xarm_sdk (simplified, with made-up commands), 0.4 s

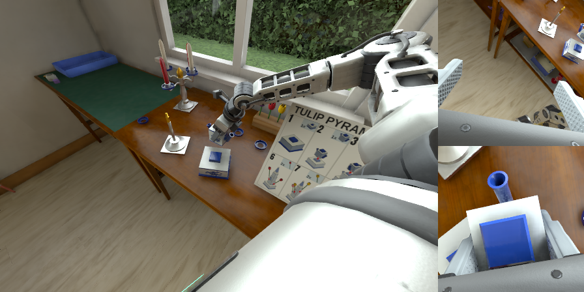R 476 -282 101, 39 16 -91, 40 -92 1, 61. L 258 372 490, 62 -40 -68, -48 -87 7, 110. Base. Head -33 48. Camera 106 -43 513, 56 -36 -74, -54 -84 0
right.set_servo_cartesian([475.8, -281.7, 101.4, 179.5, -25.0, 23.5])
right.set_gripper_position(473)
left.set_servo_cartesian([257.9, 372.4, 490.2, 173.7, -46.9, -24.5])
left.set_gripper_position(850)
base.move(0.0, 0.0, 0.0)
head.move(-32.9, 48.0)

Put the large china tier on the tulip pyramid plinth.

right.set_servo_cartesian([431.6, -238.2, 112.4, 179.9, -24.8, 41.5])
right.set_gripper_position(402)
left.set_servo_cartesian([257.6, 372.4, 490.3, 173.7, -46.9, -24.4])
base.move(-0.2, 0.0, 0.0)
